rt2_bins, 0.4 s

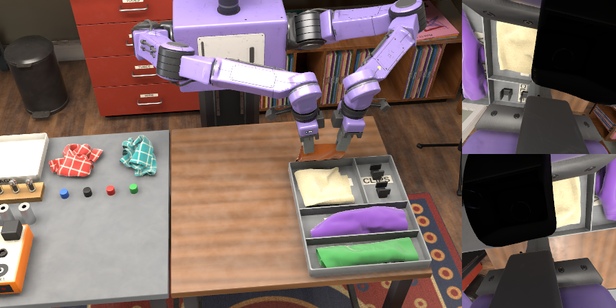R 439 185 116, 0 14 -99, 100 1 0, 4. L 440 276 115, 0 -12 -99, -100 0 0, 4. Base. Camera 1461 -80 1177, -69 4 -72, 8 100 -2

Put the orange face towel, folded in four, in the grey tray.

0 149 127 119 134 129 128 245 149 128 118 131 127 128 245 128 128 128
